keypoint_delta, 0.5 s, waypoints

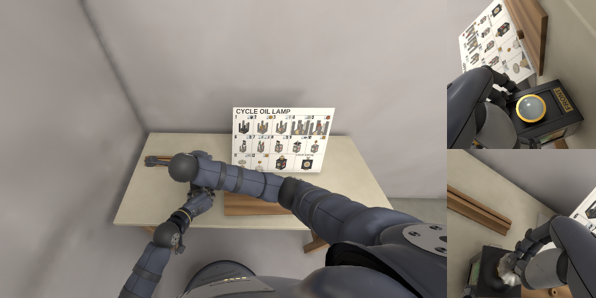R -96 548 336, 0 100 0, 17 0 99, 0, tips 27 48 119, 22 56 124, 6 56 124, -10 43 56, -22 41 51. L -89 635 300, -16 45 88, -98 0 -18, 44, tips 14 -8 124, 14 -89 126, 6 -45 63, -10 -43 56, -22 -41 51. Camera 708, 0 78 63, 100 0 0

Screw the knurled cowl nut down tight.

R500496499497500481503500521t489478504i501512501m500512501r500498506l501498505 L502496497493500498502500501t500502500i500498500m500500500r500500500l500500500
